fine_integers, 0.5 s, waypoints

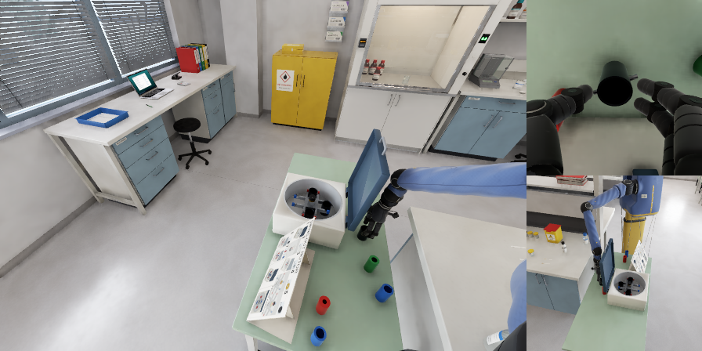R 690 -686 88, 6 12 -99, -86 51 1, 61, tips 0 -42 176, 15 41 178, -15 41 179. Base. Head -11 40. Camera 141 -27 1015, 75 -14 -65, -19 -98 -1
68952,-68639,8754,-15041,26302,1206,6084,0,-4209,17641,1517,4146,17824,-1517,4105,17852,0,0,0,-1924,6977

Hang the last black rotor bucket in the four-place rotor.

68999,-68523,7951,-15028,26279,1150,5573,0,-3809,17641,1517,3746,17825,-1517,3605,17852,-6,-2,-1,-1898,6981
